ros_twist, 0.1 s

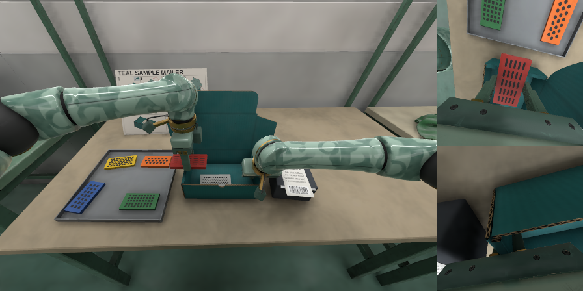R 554 -127 823, 41 0 -91, 1 100 0, 9. L 541 93 923, 0 1 -100, 100 -1 0, 54. Base. Head 0 41. Camera 194 0 1281, 76 0 -65, 0 -100 0

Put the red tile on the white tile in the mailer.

right_twist: {linear: {x: 0.000, y: 0.000, z: 0.000}, angular: {x: 0.00, y: 0.00, z: 0.00}}
right_gripper: {position: 0.000}
left_twist: {linear: {x: 0.003, y: -0.207, z: -0.040}, angular: {x: 0.00, y: 0.00, z: 0.00}}
left_gripper: {position: 0.044}
cmd_vel: {linear: {x: 0.000, y: 0.000}, angular: {z: 0.00}}
head: {pan: 0.00, tilt: 0.00}
